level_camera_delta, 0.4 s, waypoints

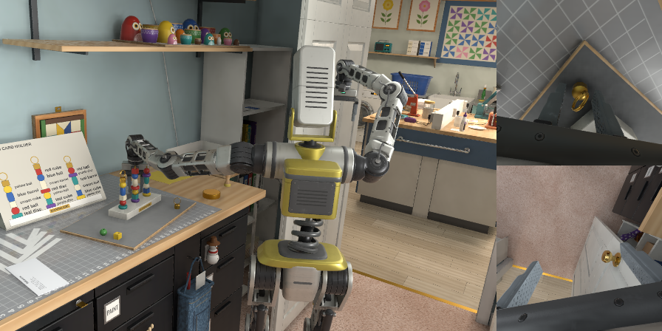R 408 325 1892, 0 100 0, -100 0 1, 110. L -434 683 1820, 0 100 -1, 99 0 14, 37. Base. Camera 719, 2 29 96, 100 -7 0

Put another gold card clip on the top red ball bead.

R501501500 L500510500500500500501 B500500500
